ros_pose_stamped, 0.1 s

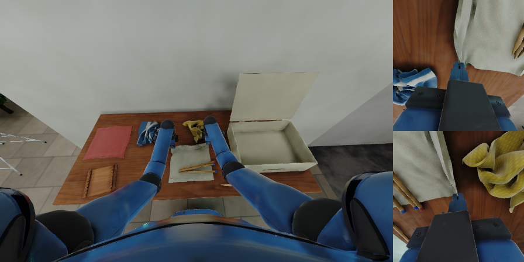R 596 -103 51, 0 0 -100, 100 1 0, 2. L 570 140 59, -1 0 -100, -100 0 1, 2. Base. Camera 104 -3 858, 60 -3 -80, -4 -100 0
right_pose: {position: {x: 0.5965, y: -0.1027, z: 0.0508}, orientation: {x: -0.705, y: -0.709, z: 0.001, w: 0.001}}
right_gripper: {position: 0.0016}
left_pose: {position: {x: 0.5700, y: 0.1401, z: 0.0593}, orientation: {x: 0.708, y: -0.706, z: -0.002, w: 0.003}}
left_gripper: {position: 0.0017}
base: {forward: 0.0000, left: 0.0000, turn_left: 0.000}

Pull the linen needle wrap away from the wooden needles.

right_pose: {position: {x: 0.6017, y: -0.1030, z: 0.0434}, orientation: {x: -0.705, y: -0.709, z: 0.000, w: 0.001}}
right_gripper: {position: 0.0007}
left_pose: {position: {x: 0.5812, y: 0.1397, z: 0.0499}, orientation: {x: 0.708, y: -0.706, z: 0.000, w: 0.001}}
left_gripper: {position: 0.0000}
base: {forward: 0.0000, left: 0.0002, turn_left: 0.000}
